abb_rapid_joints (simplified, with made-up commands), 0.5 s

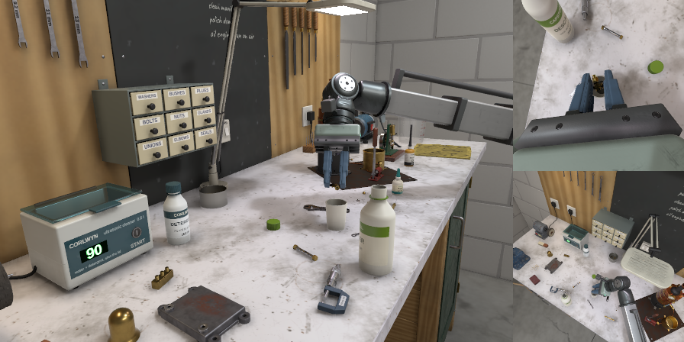R joints -43 103 135 157 33 -87 117, 566 653 1007, -20 56 -80, 94 34 0, 21. Camera 255 1354 1244, 57 -78 -27, -81 -58 -4
MoveAbsJ [-43.4,103.2,135.3,157.4,33.3,-87.2,116.5], v10, fine, tool0;
g_MoveTo 21.1;

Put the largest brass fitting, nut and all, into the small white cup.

MoveAbsJ [-43.1,101.4,130.8,152.7,33.4,-85.8,115.3], v60, fine, tool0;
g_MoveTo 18.6;
